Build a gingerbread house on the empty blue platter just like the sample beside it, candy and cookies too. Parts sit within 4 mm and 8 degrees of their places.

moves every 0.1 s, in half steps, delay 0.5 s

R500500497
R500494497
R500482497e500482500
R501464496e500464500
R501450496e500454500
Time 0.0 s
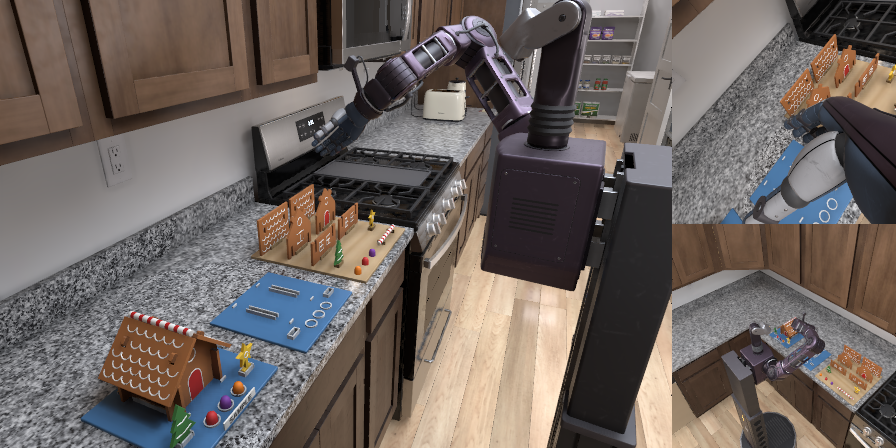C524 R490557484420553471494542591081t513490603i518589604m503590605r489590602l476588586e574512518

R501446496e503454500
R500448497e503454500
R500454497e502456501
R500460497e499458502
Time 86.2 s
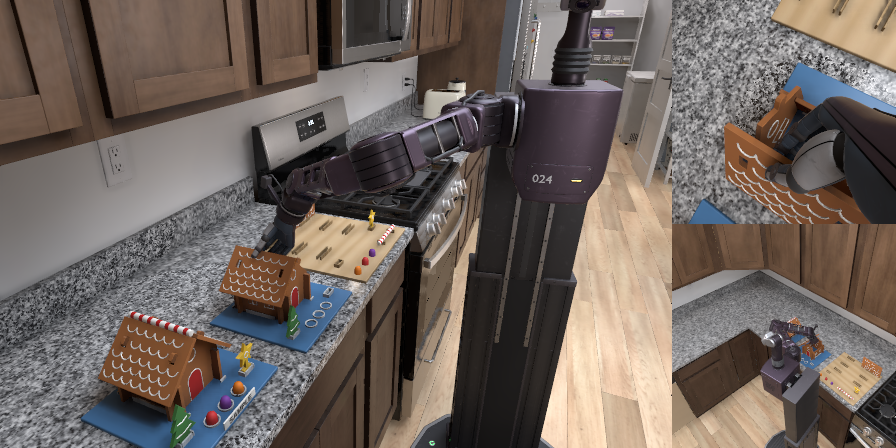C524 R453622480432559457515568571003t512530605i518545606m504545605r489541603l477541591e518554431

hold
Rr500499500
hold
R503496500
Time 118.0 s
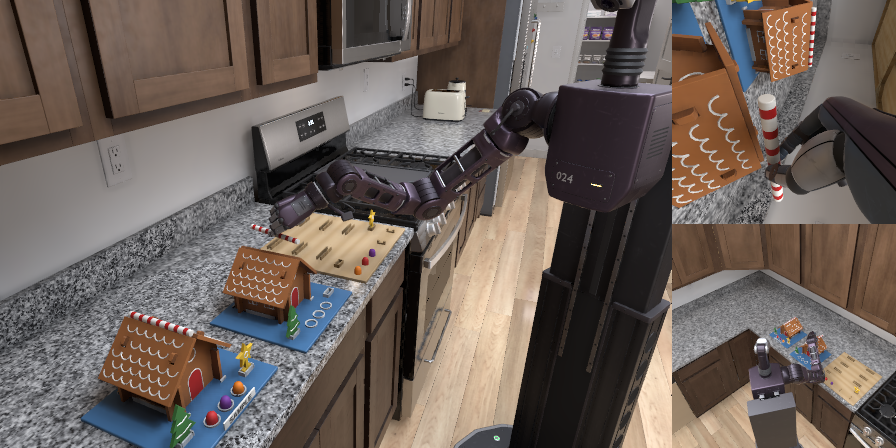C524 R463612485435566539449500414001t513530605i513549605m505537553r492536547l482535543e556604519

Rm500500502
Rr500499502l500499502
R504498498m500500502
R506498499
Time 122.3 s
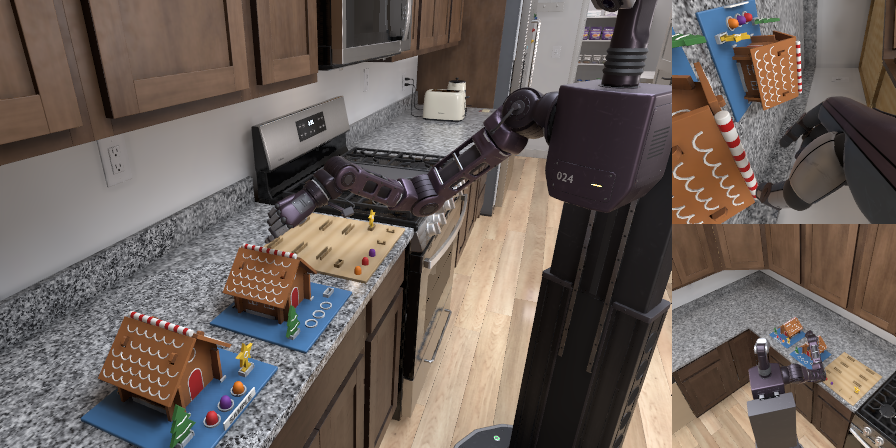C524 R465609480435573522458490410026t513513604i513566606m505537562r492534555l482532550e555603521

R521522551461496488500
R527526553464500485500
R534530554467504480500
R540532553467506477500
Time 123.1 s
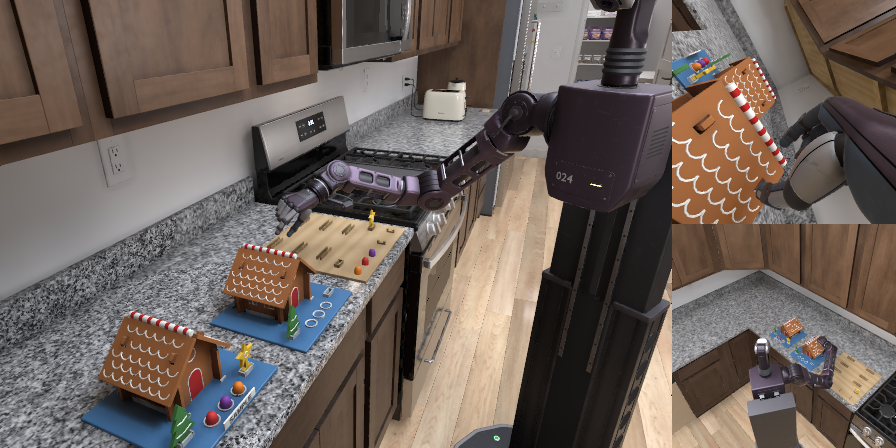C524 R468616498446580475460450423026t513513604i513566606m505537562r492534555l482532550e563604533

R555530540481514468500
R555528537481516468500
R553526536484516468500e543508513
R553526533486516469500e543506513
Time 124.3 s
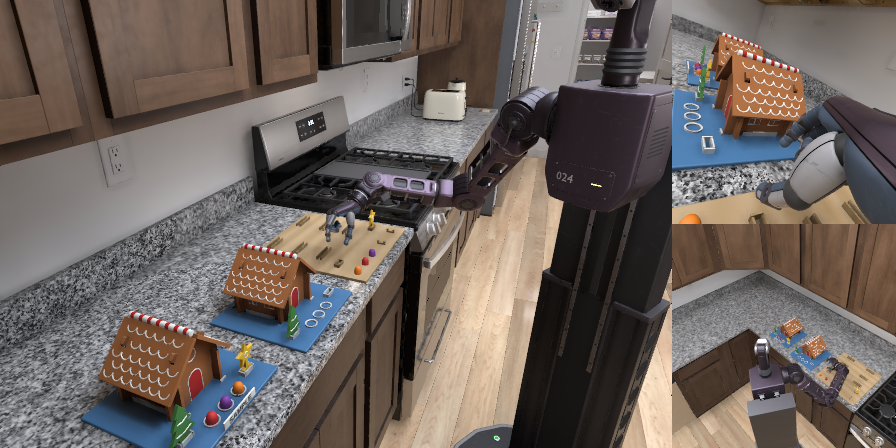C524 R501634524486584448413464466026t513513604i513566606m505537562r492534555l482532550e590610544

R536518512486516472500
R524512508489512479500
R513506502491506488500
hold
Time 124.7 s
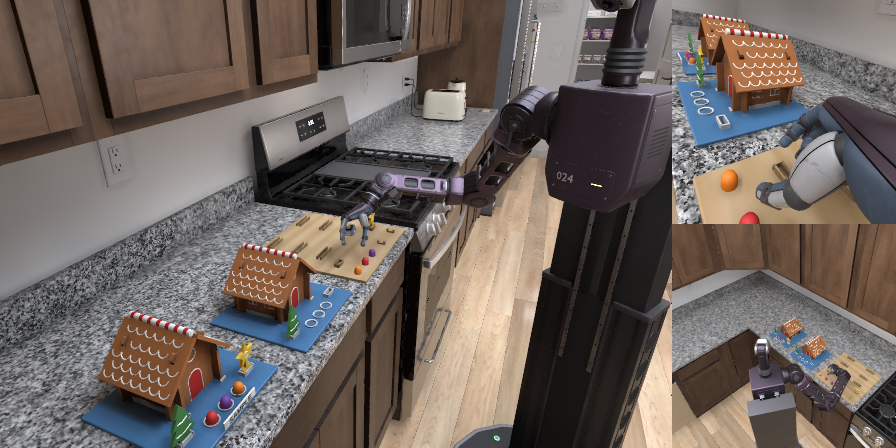C524 R511639529498581442404483480026t513513604i513566606m505537562r492534555l482532550e599609547

hold
hold
hold
hold
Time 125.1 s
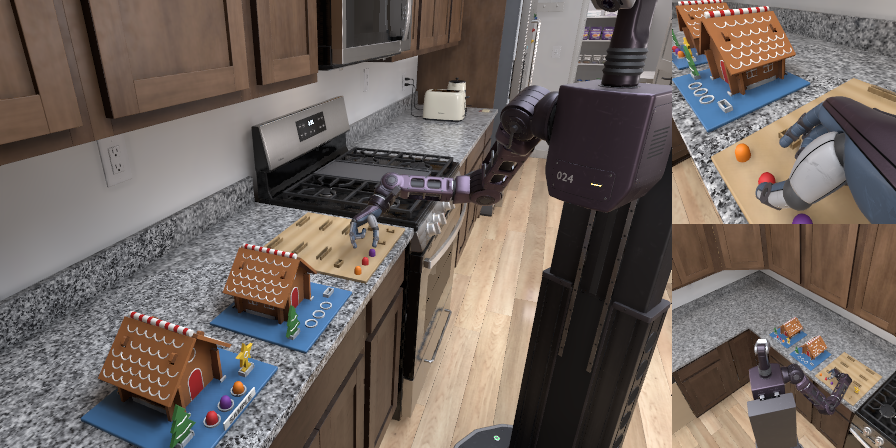C524 R518642532506575434400499490026t513513604i513566606m505537562r492534555l482532550e604608549

R497500498
hold
R498500496
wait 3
R500522490t500505500i500495500
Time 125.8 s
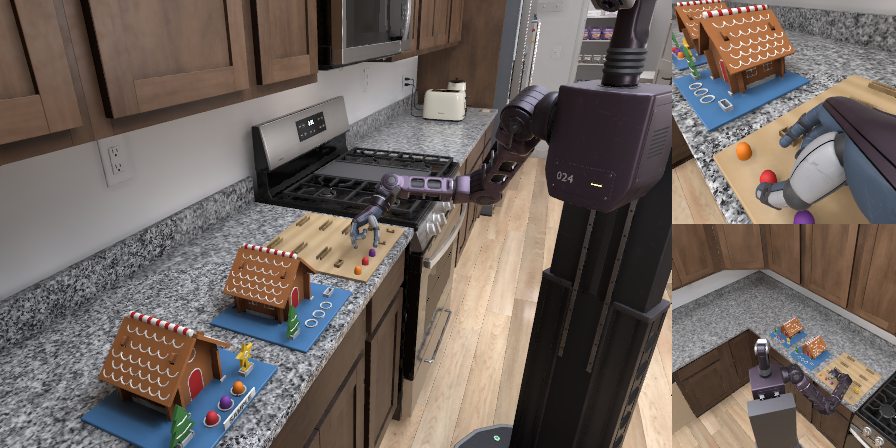C524 R518642532506574433400500491026t513513604i513566606m505537562r492534555l482532550e603608549

R501544483
R499546482i500494500
R499534484t500504500i500494500
R500520490t500504500i500494500
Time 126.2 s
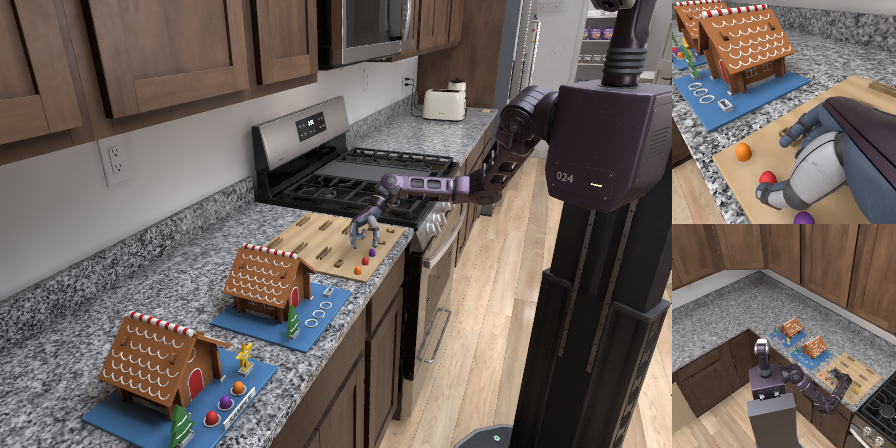C524 R518642531506574433400500491026t513513604i513566606m505537562r492534555l482532550e603608549

Ri500494500
Rt500504500i500494500
Rt499504500i500493500
Rt499504500i500493500
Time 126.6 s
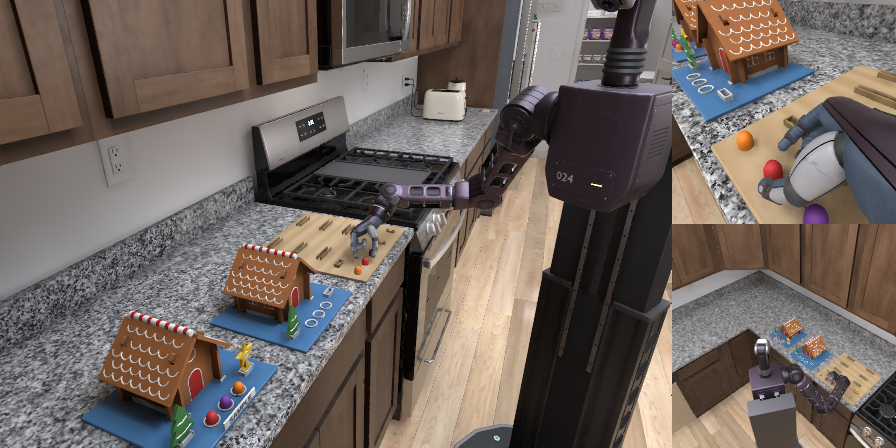C524 R518650529506574433400500491019t513517604i513561606m505537562r492534555l482532550e603610546

Rt500504500i501493500
Rt501504499i501494498
Rt501509498i502491496m500500498r500500498l500501499
Rt501513496i502488494m500500497l501500498
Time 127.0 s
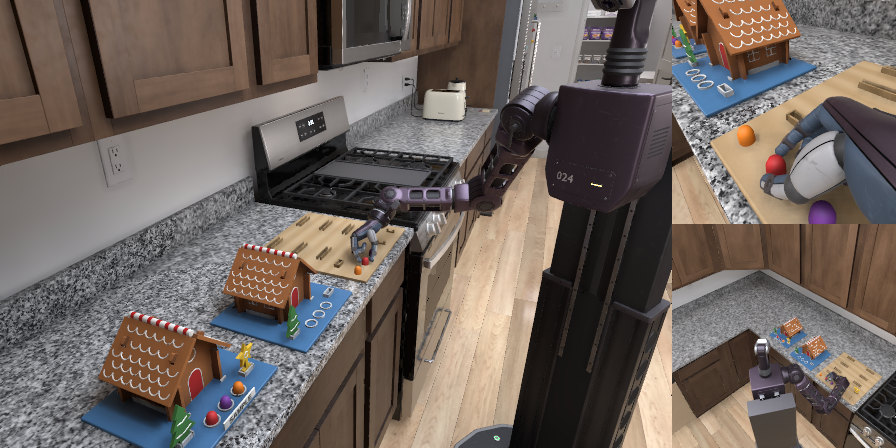C524 R518651528506574433400500491011t513521604i513553606m505537562r492534555l482532550e602611545

R500498497r500500497
R500488497t501514496i501488496m500500497l501500498
R500476497i502488496r500500498l500500498
R501466498m500500497r500500498l500500498
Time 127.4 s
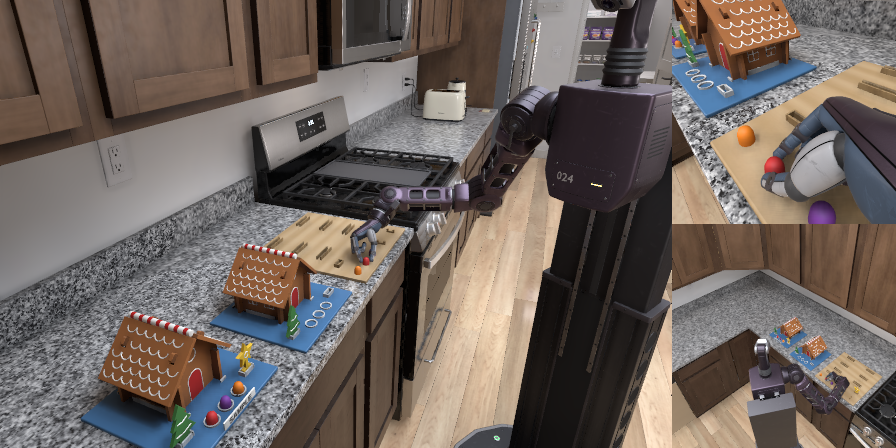C524 R518651528506574433400500491008t513522605i513550606m505537562r492534555l482532550e602611545

R501460498t502511497i502489496r500500498l500500498
R500472497t501507498i501493498m500500497r500500498
R500488497t501506499i500494499r500501498l500501499
hold
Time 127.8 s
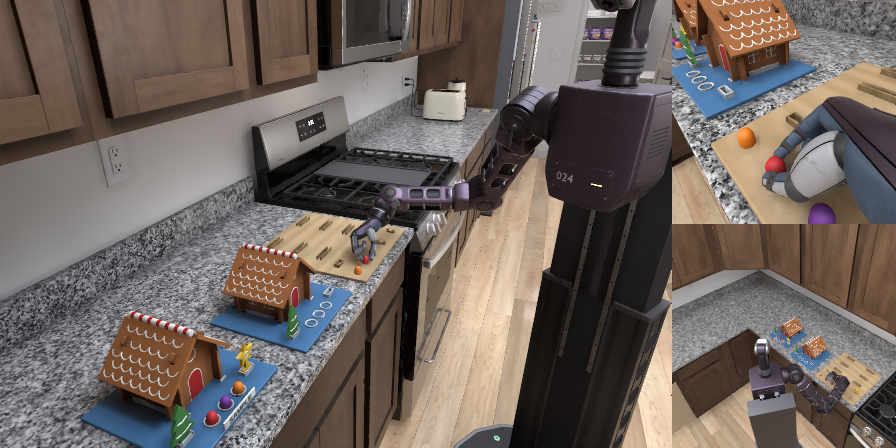C524 R518650528506574433400500491007t513524604i513549605m505537559r492534552l483533547e602611545

Rl500501500
Ri501493498m500500501
R497494475500506503500
R490484437498514506500
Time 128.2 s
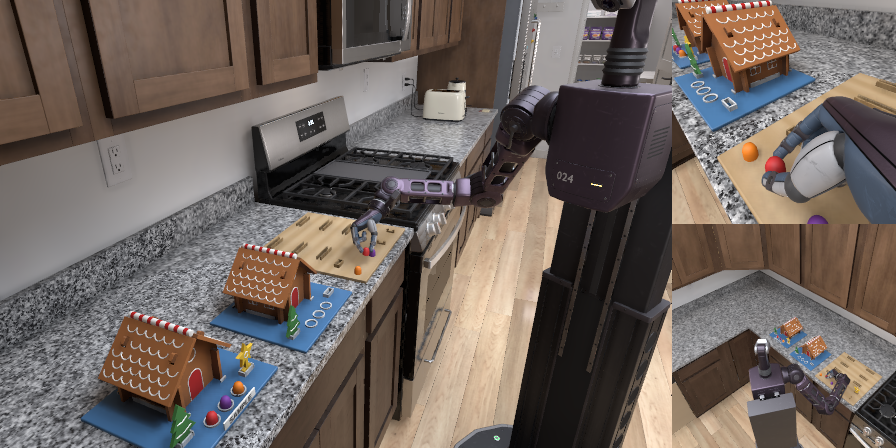C524 R518644528506574433400500491008t513523604i513549606m506537556r492533550l482533545e604609548

R480482404497520508500
R471492393497520508500
R461500390498520506500e487542428
R453504389499518504500
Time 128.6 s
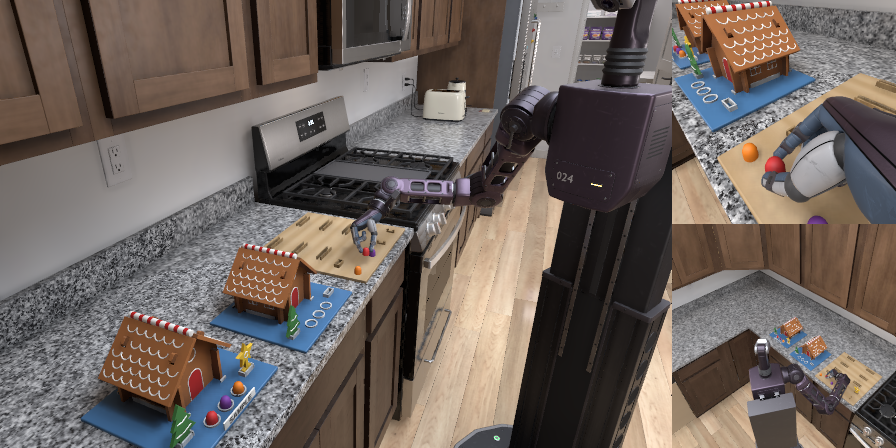C524 R518644528506574433400500491008t513523605i513550606m506537555r492534549l482534545e603609548

R449504391499518502500
R447504394500520500500t501508498r500501501
R445504398501522498500t502509498i502492497r499501500e456520419
R443506399500522497500t502510498i502491497m500500499l500501499e448510436
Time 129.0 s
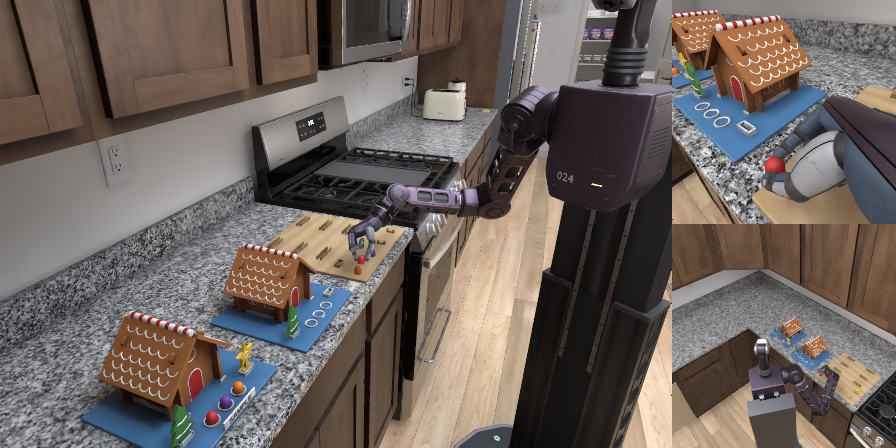C524 R513642510493573432400495504008t513523605i513550606m506537556r492534549l482534545e606614540

R440508404501522496500t502511497i502490496m500500498r500501498e441502442
R437512407500524493500t501512497i501489496e436498439
R441518415502524494500t501513496i501487495m500501498l500500499e440494440
R452530431502524494500r500500499e450492447
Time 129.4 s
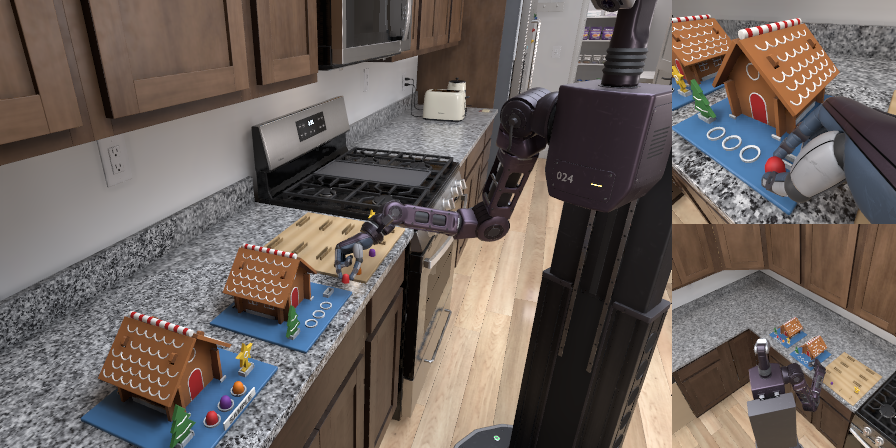C524 R502642488484573433402494518008t513523605i513550606m506537556r492535550l482534545e600622522

R470530457501518496500i502488496e469492464
R488516483
R500504497t502511497i502489496
Rt501507499i501493498
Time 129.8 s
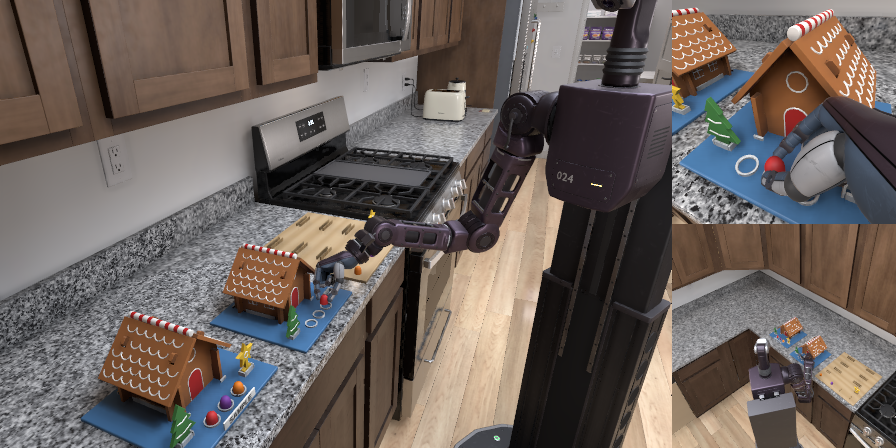C524 R489645468476573436406498533007t513523605i513549606m506537554r492536548l482535544e588623509

Rt501506499i501494498m500499501r500500501
Rm500499502l501500501
Rr500500502
Rm500500502l500499502
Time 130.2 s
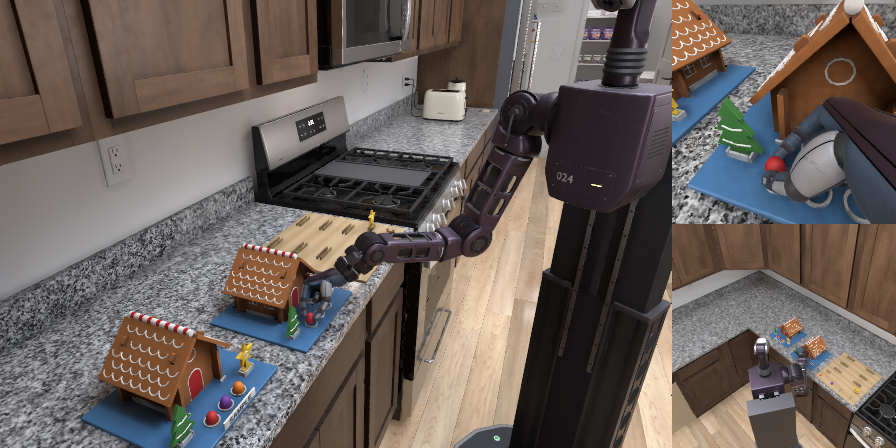C524 R483649461472574439409500542007t513524604i513549606m506538553r492536547l482535543e581622501

R504498501
hold
hold
hold
R501500498
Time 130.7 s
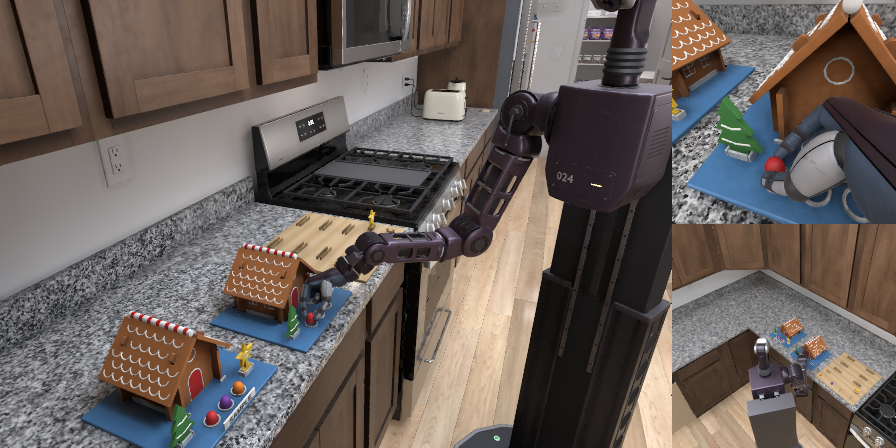C524 R483649461472574439409500542008t513523605i513550606m506537555r492536549l482535544e581622501

R500502500e495498514
R500504500e493498520
R503508500e495498516
R503508500
R501508498
R501506498
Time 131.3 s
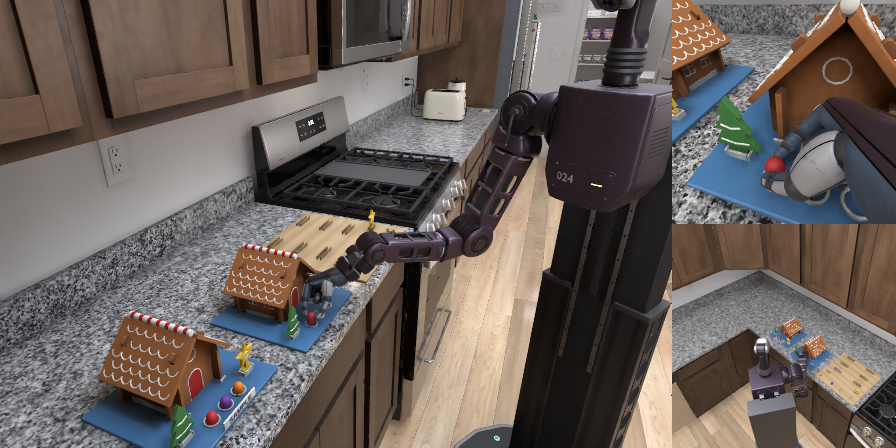C524 R484649461472574439409500542008t513523605i513550606m506537556r492536550l482534545e581622501

R501506498
hold
hold
hold
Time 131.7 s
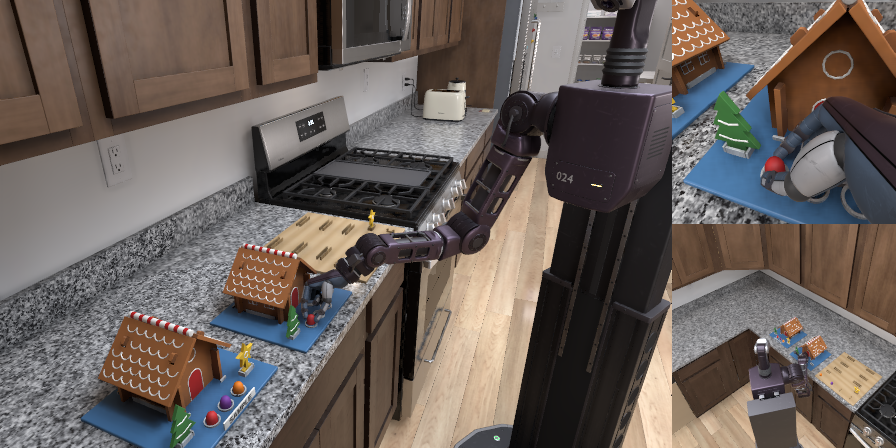C524 R484651461472574439409500542008t513523605i513550606m506537556r492536550l482534545e580621504

Rt499503499i500497499
Rt499500500i500499500
Rt500498500i500502500
Rt500496500i500504500
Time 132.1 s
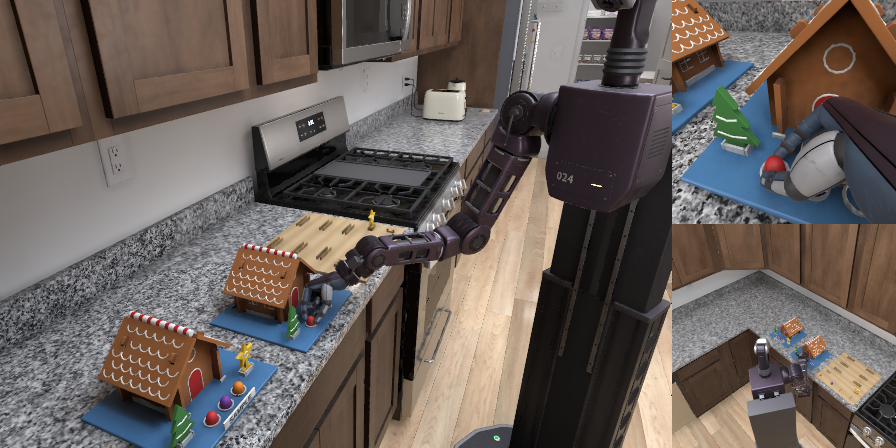C524 R483652461472574439409500542008t514523605i513550606m506537556r492536550l482534545e580621504

Rt500490499i500513499m500500501r500500501l500500501
Rt499488499i499516499m500500502r500498503
Rt499494500i499512500m500501503r500499504l500500501
Ri500505500m500500504r500499504l500500501
Rm500499504r500499502l500500501
Ri500499500r500500502l500500501
R503492500r500500501l501499503
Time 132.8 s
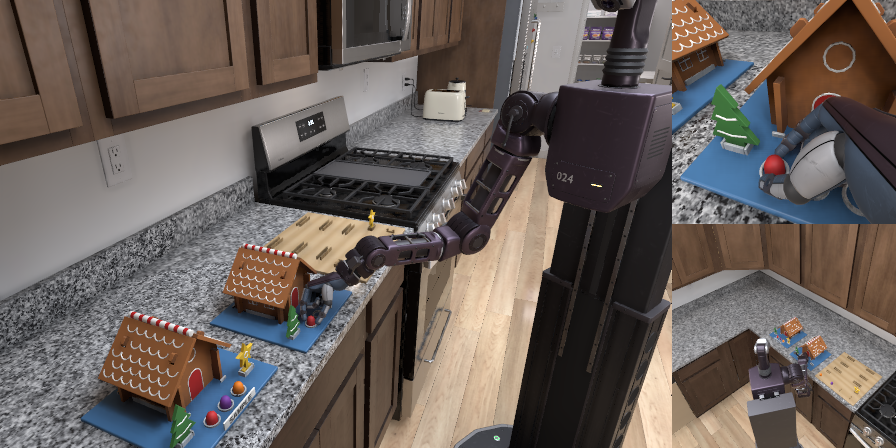C524 R483652461472574439409500542015t514518605i513555606m506537556r492536550l482534545e580621504

R505480504
R507464510
R509452514
R525450527497502498500
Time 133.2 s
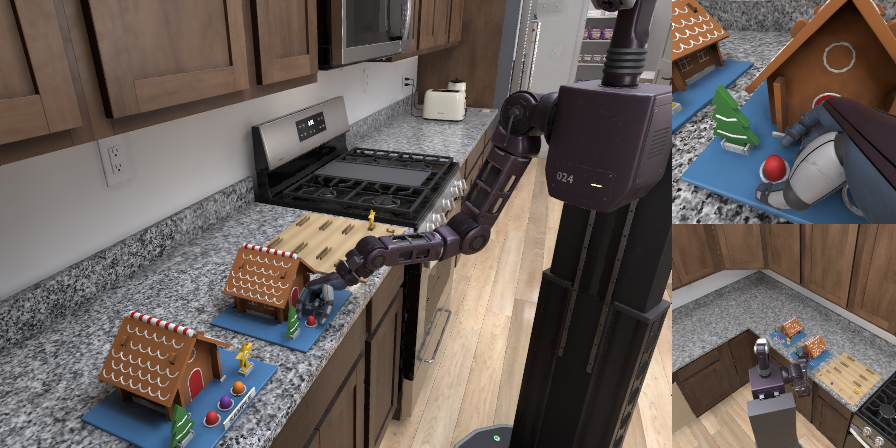C524 R483652461472574439409500542027t513512605i513567605m506537561r492534554l481534547e580621504

R551456546492506494500
R571462562488508493500
R582466570486504492500e568500572
R582470577486502492500e570492583
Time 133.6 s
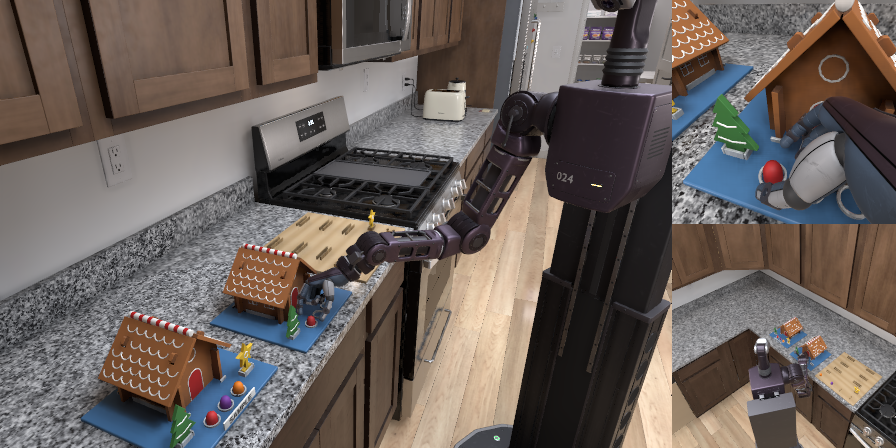C524 R484648462472574439409500542026t513512605i512566605m506537562r492534555l482533550e581621505

R578474582488500493500
R576480585489502494500
R575482587492504494500
R568486589494508495500
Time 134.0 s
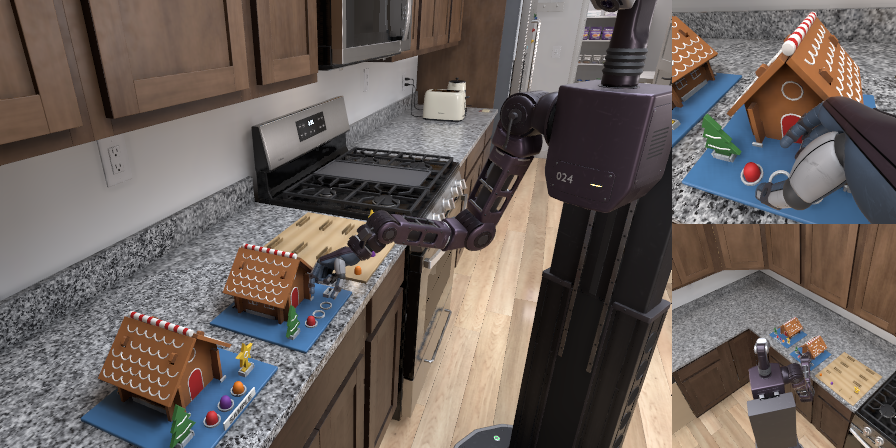C524 R493639471472572437411505545026t513512605i512566605m506537562r492534555l482533550e588623512

R563490593497510498500
R559498598501514498500
R552504600504518498500
R544510604507524500500e571464522
